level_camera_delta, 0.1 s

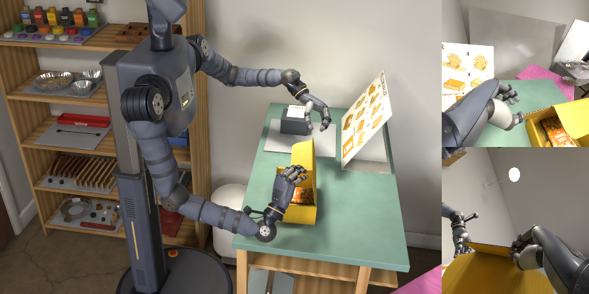R 232 912 1269, 72 -10 68, -16 -99 3, 0, tips 19 44 123, 22 57 126, 3 59 128, -13 57 124, -27 50 109. L 337 894 1529, -9 71 -70, -99 0 13, 23, tips 15 -28 124, 21 -66 125, 4 -66 125, -12 -67 122, -27 -69 109. Base. Camera 1951, -1 54 84, 100 2 0

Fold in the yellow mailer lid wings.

R503494501503498521500t500502499i499499499m500498499r501499499l500500500 L502501500500500500501t500500500i500500500m500500500r500500500l500500500 B500500500
